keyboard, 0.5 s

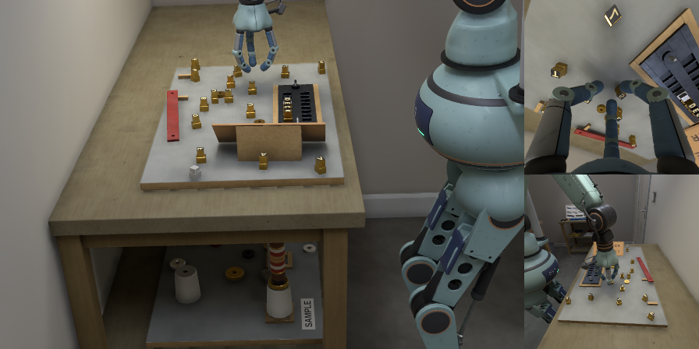R -46 643 1690, -1 100 -3, 20 -2 -98, 28, tips 0 -22 147, 19 11 147, -19 11 147. Base. Camera 722, -2 49 87, 100 4 0

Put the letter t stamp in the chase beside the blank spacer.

> a39 f5 w74 i1 q6 x1
